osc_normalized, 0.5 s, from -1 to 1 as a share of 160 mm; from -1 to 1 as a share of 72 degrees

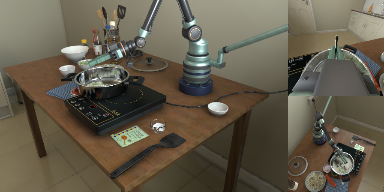R 468 -213 204, 87 -39 -31, -41 -91 0, 7. Camera 948 721 556, -57 -69 -45, -76 65 -3

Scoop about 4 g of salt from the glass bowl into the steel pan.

[0.063, 0.765, 0.195, -0.036, -0.043, 0.197, 1.00]
